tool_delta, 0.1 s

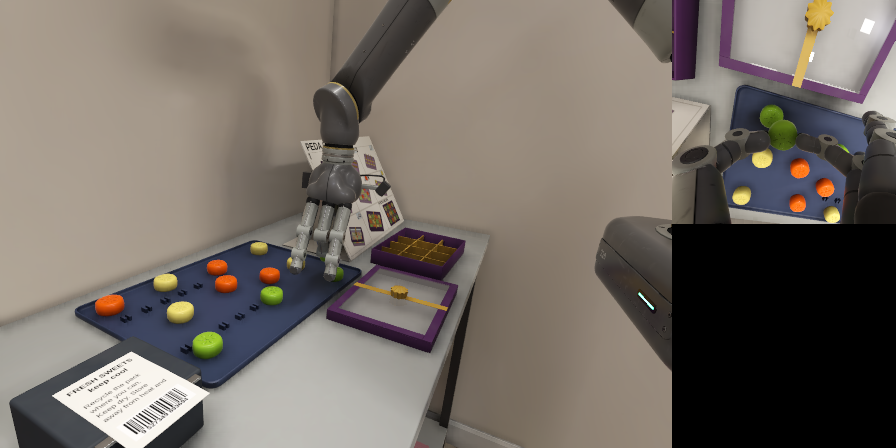R 6 265 691, -2 100 -3, -26 -3 -96, 30, tips 0 -29 158, 30 107 170, 0 24 160, -30 111 168. Base. Camera 1156, 2 29 96, 100 -6 0

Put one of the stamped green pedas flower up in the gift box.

R524453494500500516486t500503499i500501499m500498499r500502498 B500500500
